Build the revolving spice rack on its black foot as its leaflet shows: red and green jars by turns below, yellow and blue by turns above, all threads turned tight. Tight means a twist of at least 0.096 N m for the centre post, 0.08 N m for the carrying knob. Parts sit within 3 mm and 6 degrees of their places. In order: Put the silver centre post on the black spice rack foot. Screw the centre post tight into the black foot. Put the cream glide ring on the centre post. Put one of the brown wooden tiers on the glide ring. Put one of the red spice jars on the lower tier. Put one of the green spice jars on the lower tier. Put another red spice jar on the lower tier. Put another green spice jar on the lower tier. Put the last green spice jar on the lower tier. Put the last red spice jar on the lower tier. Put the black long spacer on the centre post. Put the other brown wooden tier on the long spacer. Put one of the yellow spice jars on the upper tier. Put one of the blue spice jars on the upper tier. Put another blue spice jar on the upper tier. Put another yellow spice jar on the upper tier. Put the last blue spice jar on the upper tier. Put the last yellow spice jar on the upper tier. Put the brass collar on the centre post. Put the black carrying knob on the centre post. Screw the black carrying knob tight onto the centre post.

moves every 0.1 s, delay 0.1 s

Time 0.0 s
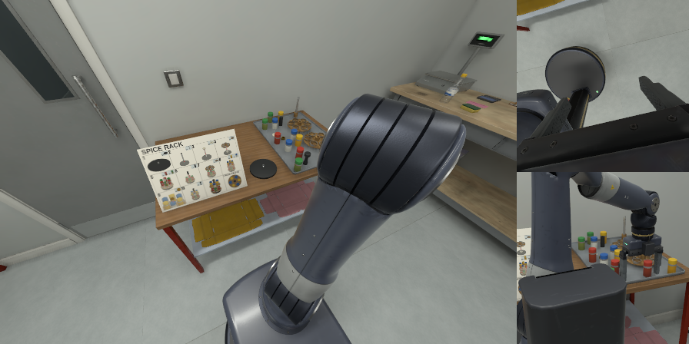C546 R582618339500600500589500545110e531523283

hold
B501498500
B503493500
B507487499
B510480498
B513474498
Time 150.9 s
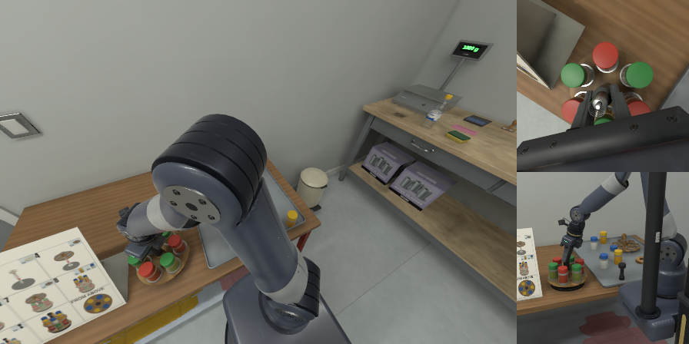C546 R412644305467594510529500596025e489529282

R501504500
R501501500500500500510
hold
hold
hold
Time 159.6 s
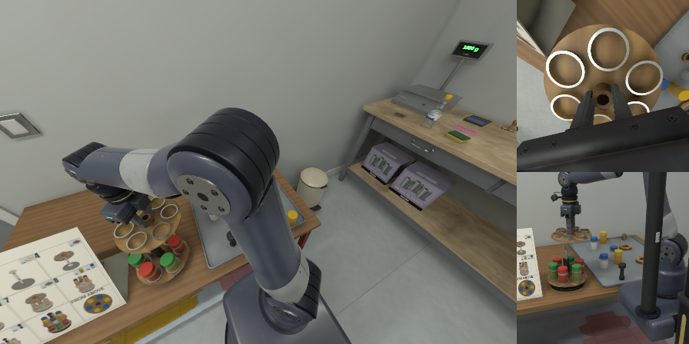C546 R416614309500600501513499599027e492528283

R491519484499498501500
R497521493
R500513498
R501503500
hold
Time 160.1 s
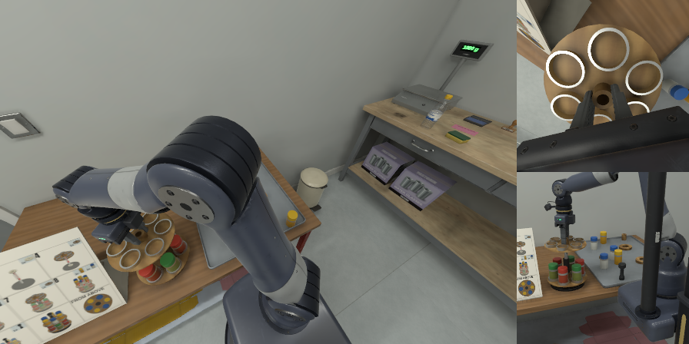C546 R413622304499600500511500599027e488529282

hold
R501499500
hold
hold
R502499501
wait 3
R501500500500501500500
R500502500500504500500
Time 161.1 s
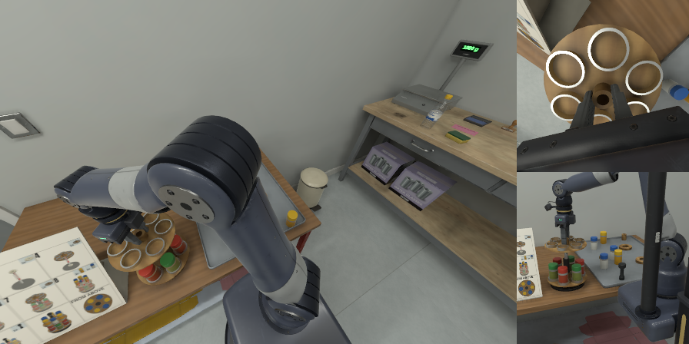C546 R414622304499600500511500599027e488529282

R500504500500505500500
R500504500
R501504500500501500500
R501504500
R501504501
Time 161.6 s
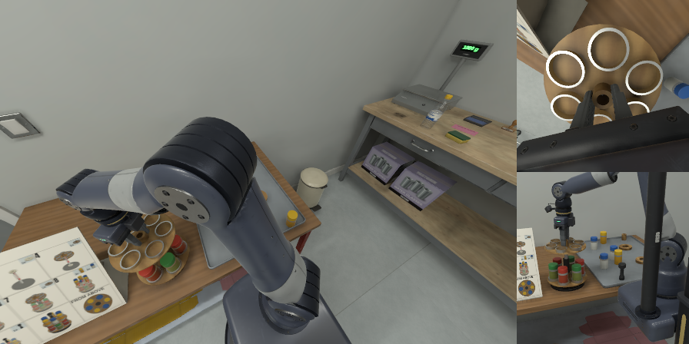C546 R413625304500600500516500599027e487530283

R501504501
R501503500
R501503500
R501502500
R502502500
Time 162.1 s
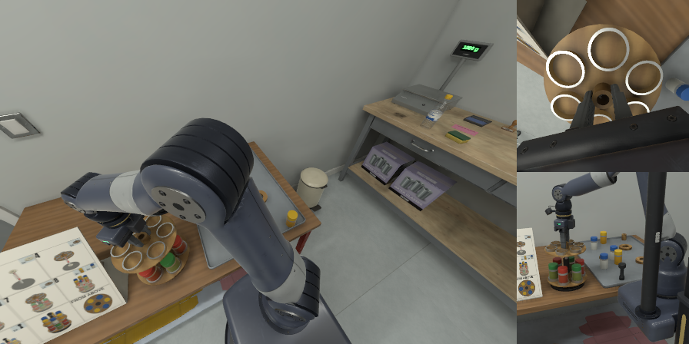C546 R413627304500600500516500599027e486530283

R502502500
R501503500
R501503500
hold
hold
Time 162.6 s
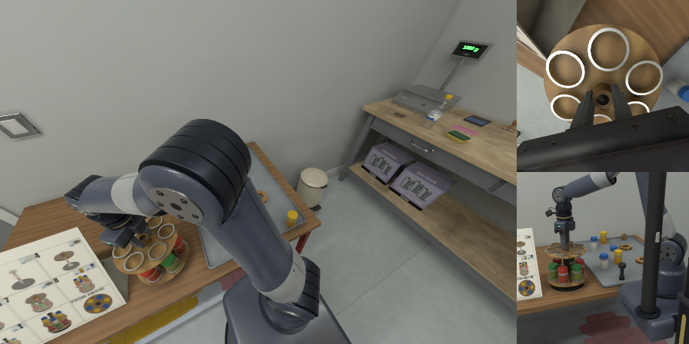C546 R413629304500600500516500599027e485530283

hold
R501507500
R501515500
R501517500
R501513500
R501510500
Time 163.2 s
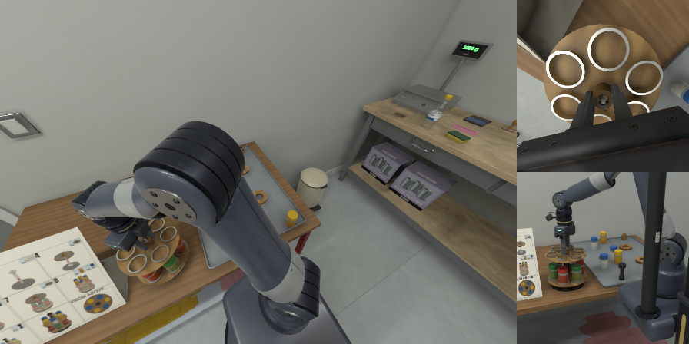C546 R413634304500600500516500599027e483532284

R501507500
hold
R501500500500500500511
hold
hold
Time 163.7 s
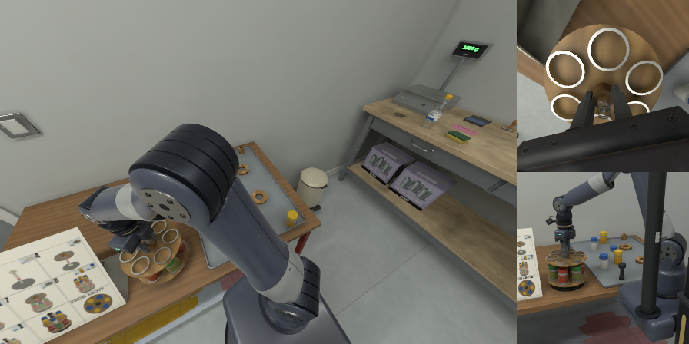C546 R413638304500600500516500599028e481533284

hold
hold
hold
R502486500
R506475501500501500500
R523477502500505500500
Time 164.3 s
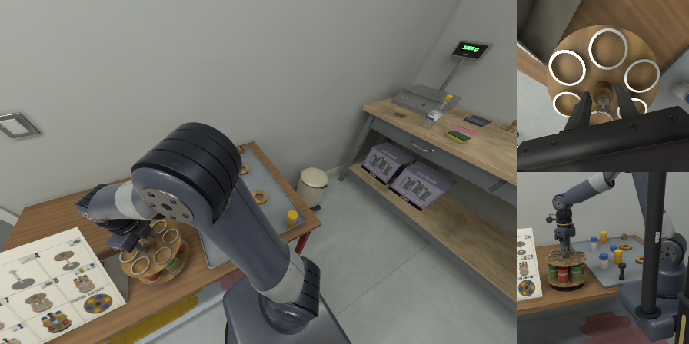C546 R414633304500600500517500599038e484531284

R540487504500510500500
R552496506500513500500
R559502507500514500500
R561506507500515500500
R561507507500515500500
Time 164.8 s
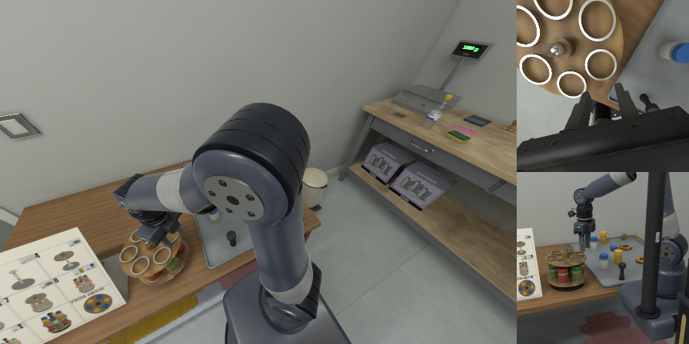C546 R441631307499600500539500592038e505524280

R562507508500515499500
R562507510500515499500
R562508511500516499500
R561508513500516500518
R560508515500516499500
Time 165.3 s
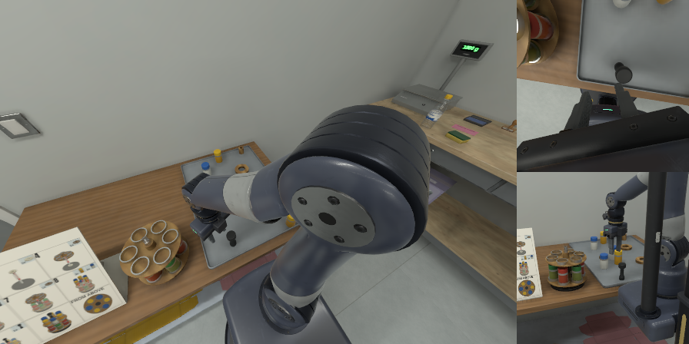C546 R474635313499600500564501577041e523522271

R560508517500516499500
R559509520501517499500
R557509522501517499500
R557508525500517499500
R555508528500517498500
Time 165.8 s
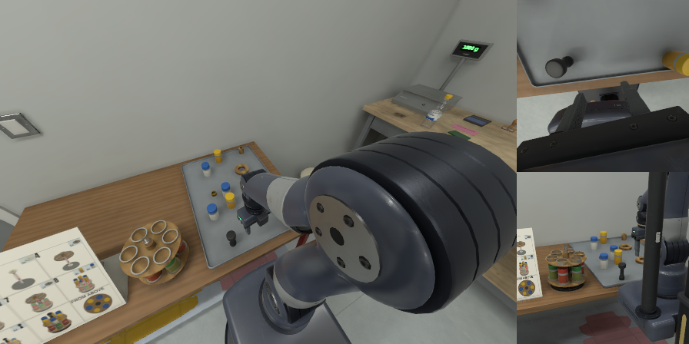C546 R505640324498600500585502553056e524522267

R554509530500517498500
R553510531500517499500
R548509529501516499500
R542509525501514498500
R531510519500510498500
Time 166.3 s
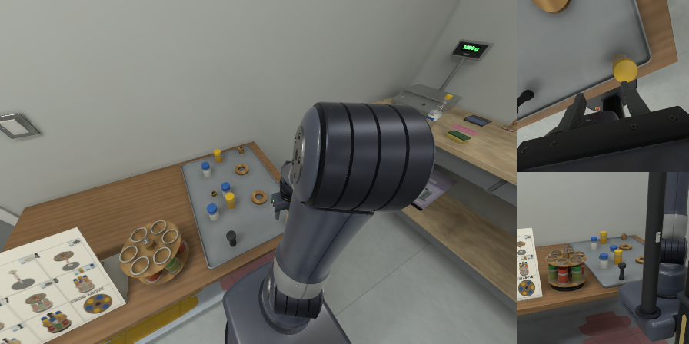C546 R531645338499600500597501525056e524523283

R521510513500506499500
R511507508501503499500
hold
hold
R501499500500500500500
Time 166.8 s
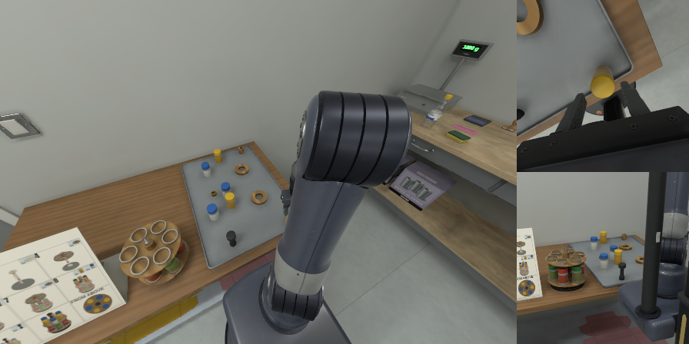C546 R536648341500600500598500519056e526524289

hold
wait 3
R499500500
hold
hold
hold
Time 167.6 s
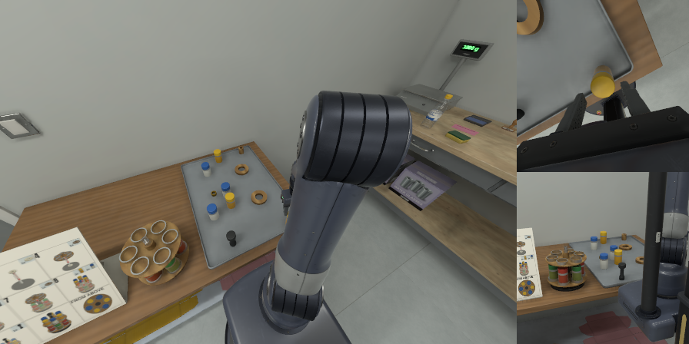C546 R536648341500600500598500519056e526524289

R500508501
R500516501
R500520501
R500519500
R500516499
R500511499
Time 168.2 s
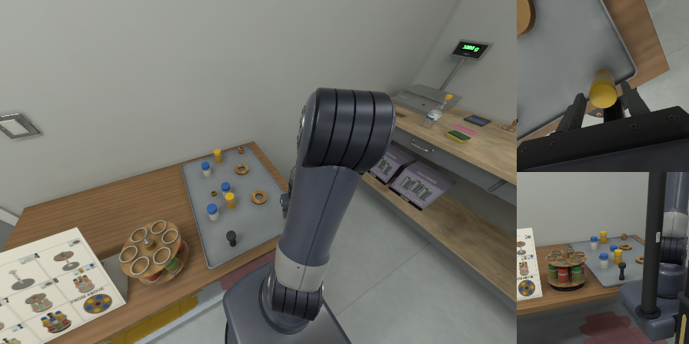C546 R536657342500600500598500519056e528526299

R500505500
hold
hold
R500500500500500500480
hold
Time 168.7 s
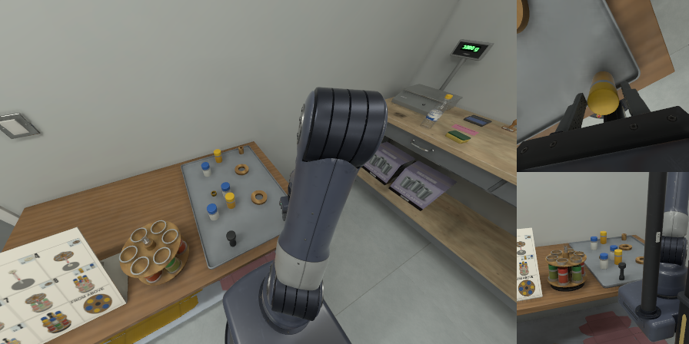C546 R536659342500600500598500519053e528527301

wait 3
R500500500500500500491
hold
hold
R500487500
R498474499
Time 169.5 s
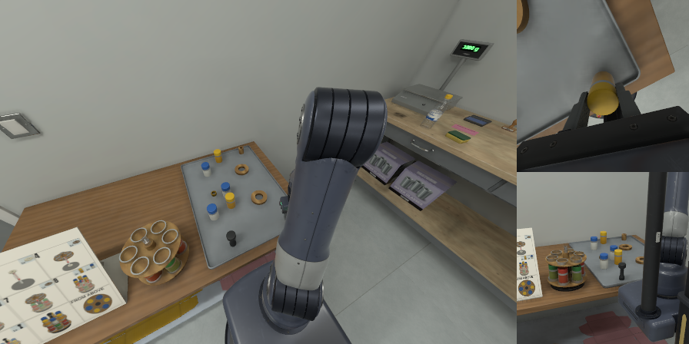C546 R536657342500600500598500519041e527526298

R492465497500499500500
R484462496500497500500
R474464494500494500500
R464467493500491500500
R454473491499490500500
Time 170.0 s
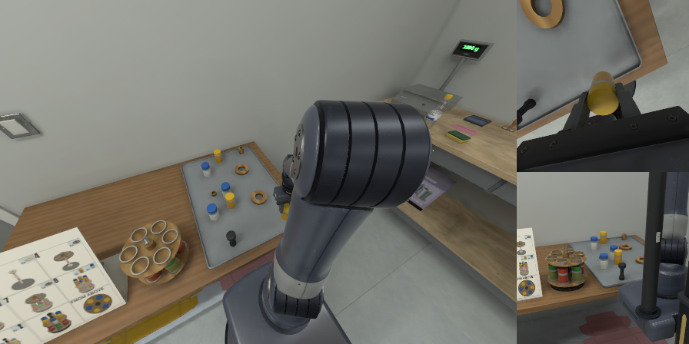C546 R525638339501600501596499527041e522522277

R448479489499489501500
R445483488500487501500
R443484488500487501500
R443485489499487501500
R442486489499487501500
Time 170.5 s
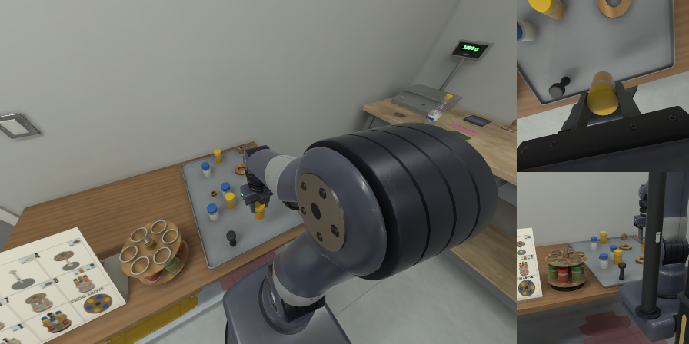C546 R496628333501600500588499548041e523522269

R443486488499487501500
R444486488500488501500
R444486489500488501500
R442485489499487501500
R443485489499487501500
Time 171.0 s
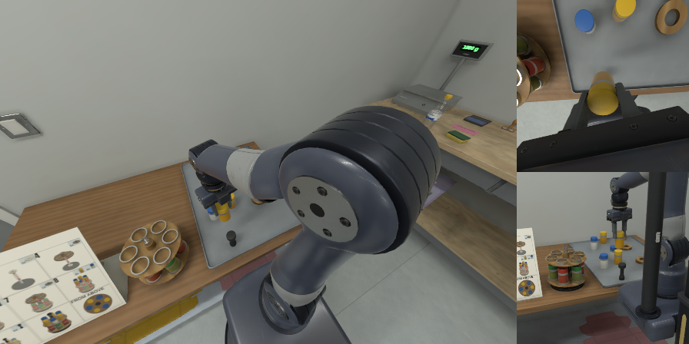C546 R465620327501600500574499567041e519522275

R443486489500487501500
R443486489500487501500
R443486489499487501500
R444486489499487500500
R443486488500487500500
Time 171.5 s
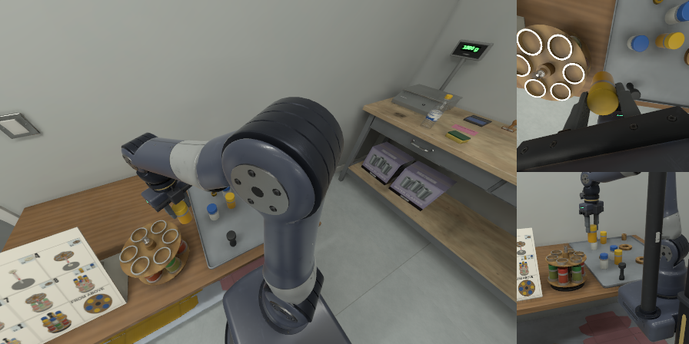C546 R434612320501600500555500583041e504524282

R443488488500488501500
R445491489500488501500
R450499490500488501500
R458508491500490501500
R469518493500493501500
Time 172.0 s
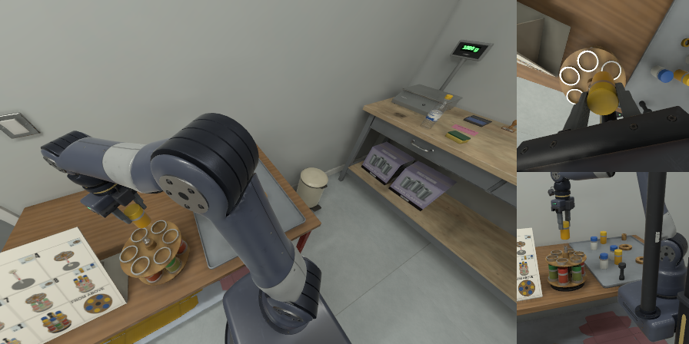C546 R406610314501600500536500593041e484532286

R481525496500496500500
R491526499
R497523499500499501500
R500514499
hold
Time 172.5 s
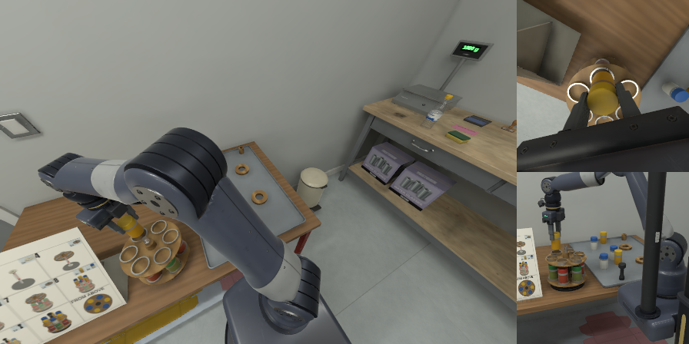C546 R400622313500600500532500595041e476536288

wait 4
R502499500
hold
R502499500
hold
hold
hold
R501501500
R501503499
R501504498
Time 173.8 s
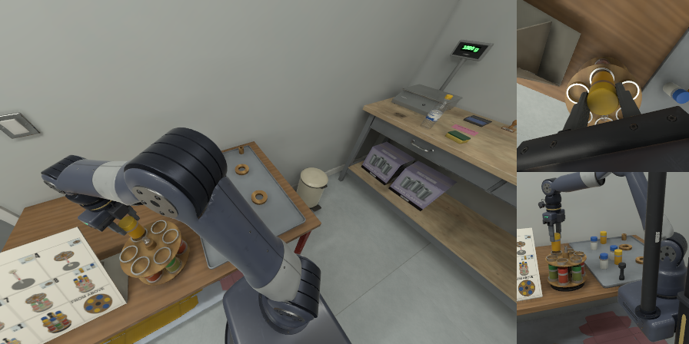C546 R400623313500600500532500595041e476536288

R501503499
R501503500
R501504500
R501504500
R501504500
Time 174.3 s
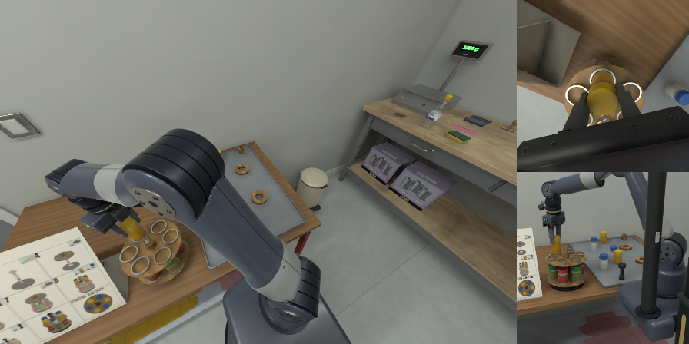C546 R400625313500600500532500595041e476536288

R502504500
R502503500
R501501500
R501500500500500500510
R501500499500500500509
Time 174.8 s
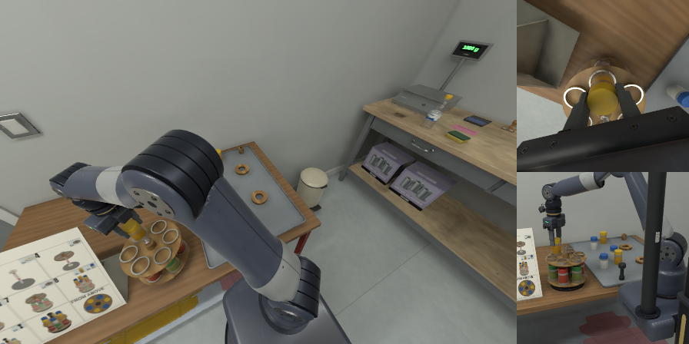C546 R400627313500600500532500595041e475537288

hold
R501499500
hold
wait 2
R501487500
R503474501
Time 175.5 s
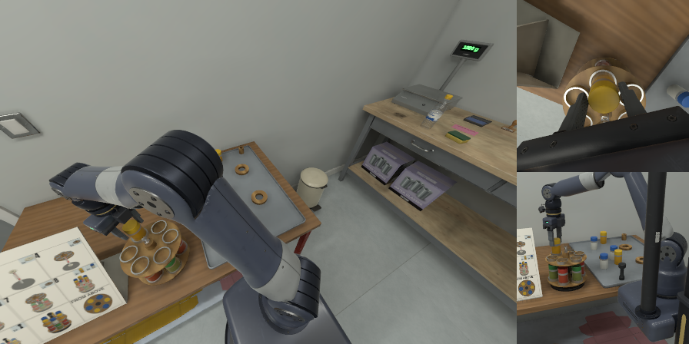C546 R400627312500600500532500595050e475537288

R510468505500502500500
R518471512500505500500
R530483521500508500500
R540499528499511500500
R545511531499512500500
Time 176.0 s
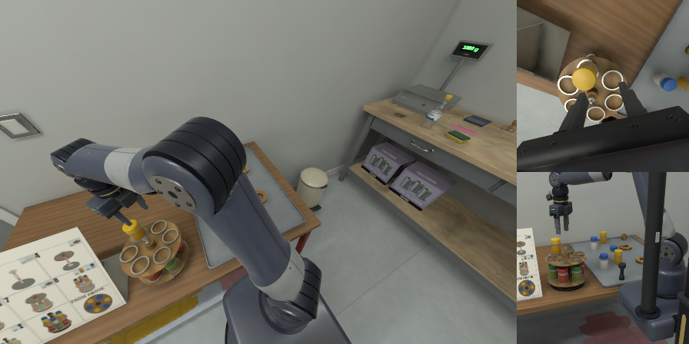C546 R412615321500600500543500590050e486531289

R545518532500512500500
R546521532501513500500
R546521532501513500500
R545523531500512499500
R542525530500512499506
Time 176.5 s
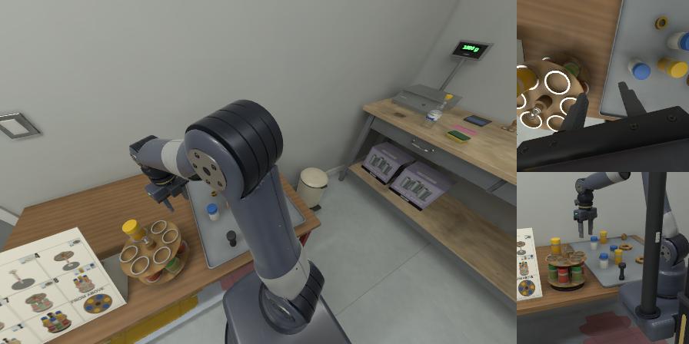C546 R436627338500600499562501578050e496528293

R536525526500510500500
R531526521500508500500
R523527515501506500500
R518529512501505500500
R510526507
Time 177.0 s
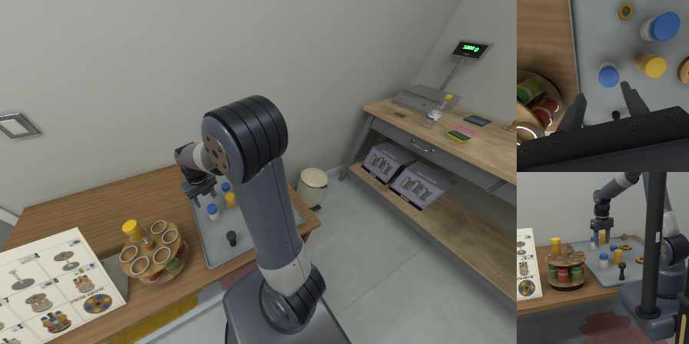C546 R451642349500600499573501568056e496530300

R505522503500501500500
R502513501
R501505500
hold
hold
hold
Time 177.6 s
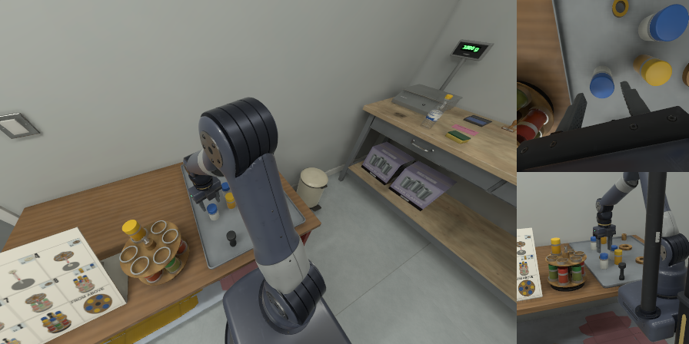C546 R452648350500600499574501567056e494532304

hold
R501507500
R500515500
R500519500
R500518499501500500500
R501515499
